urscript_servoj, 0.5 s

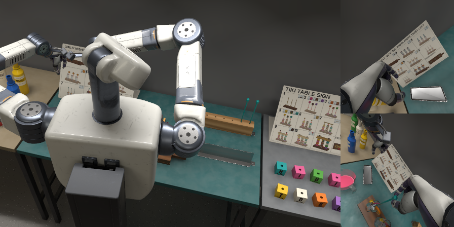R joints 117 0 -106 99 80 -68 86, 472 138 410, -4 -6 -100, 96 29 -6, 3, tips 15 33 124, 16 58 125, 7 45 64, -10 42 58, -21 41 52. L joints 89 65 -96 93 75 -49 25, 622 361 313, 0 0 -100, -99 17 0, 27, tips 15 -18 124, 15 -76 126, 7 -44 74, -10 -40 66, -21 -39 59. Torso joints 871. Base. Camera -561 -174 1281, 71 1 -71, 8 -99 7
servoj([2.0467, -0.0087, -1.8442, 1.7278, 1.3986, -1.1938, 1.5067]) # right
rq_move(247) # right
set_thumb([0.015, 0.033, 0.124]) # right
set_index([0.016, 0.058, 0.125]) # right
set_middle([0.007, 0.045, 0.064]) # right
set_ring([-0.010, 0.042, 0.058]) # right
set_little([-0.021, 0.041, 0.052]) # right
servoj([1.5487, 1.1362, -1.6693, 1.6213, 1.3034, -0.8466, 0.4296]) # left
rq_move(183) # left
set_thumb([0.015, -0.018, 0.124]) # left
set_index([0.015, -0.076, 0.126]) # left
set_middle([0.007, -0.044, 0.074]) # left
set_ring([-0.010, -0.040, 0.066]) # left
set_little([-0.021, -0.039, 0.059]) # left
set_torso([0.871])
set_base([0.000, 0.000, 0.0000])

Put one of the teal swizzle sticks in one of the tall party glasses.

servoj([2.0170, -0.0208, -1.8694, 1.7467, 1.3530, -1.1812, 1.5520]) # right
rq_move(255) # right
set_thumb([0.016, 0.040, 0.122]) # right
set_index([0.017, 0.051, 0.123]) # right
set_ring([-0.011, 0.042, 0.058]) # right
set_little([-0.021, 0.040, 0.053]) # right
rq_move(184) # left
set_thumb([0.015, -0.017, 0.124]) # left
set_middle([0.007, -0.044, 0.073]) # left
